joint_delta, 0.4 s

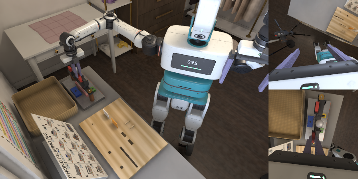R joints 73 116 -71 94 -83 93 -78, 212 -654 232, 0 0 -100, -84 54 0, 13. L joints 162 33 -117 91 147 -108 52, 325 183 536, 0 0 -100, 0 -100 0, 128. Torso joints 389. Base. Camera 915 -40 1052, -63 -22 -75, -32 95 -1

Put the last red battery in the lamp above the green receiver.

R498502482504500479500496
